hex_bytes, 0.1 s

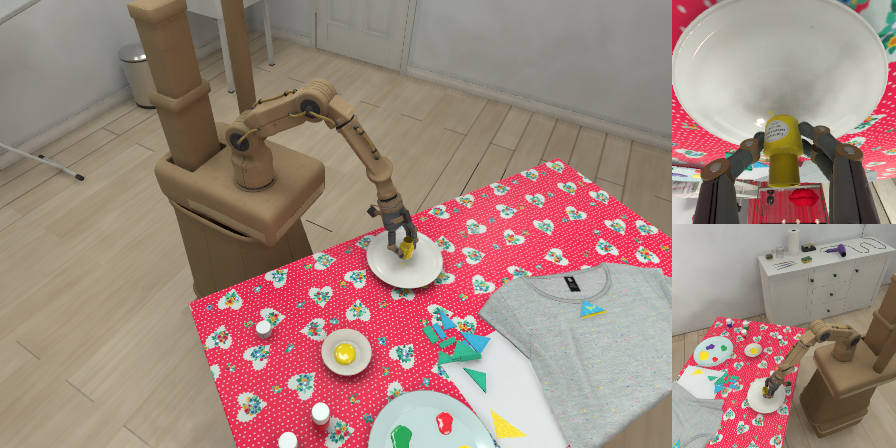R 195 829 689, 36 88 -32, 66 0 76, 27, tips 0 -23 122, 10 20 123, -10 18 123. Camera 879, 1 73 68, 100 -2 0

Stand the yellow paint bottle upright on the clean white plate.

81D804836800800800E14800800800800800800800800800
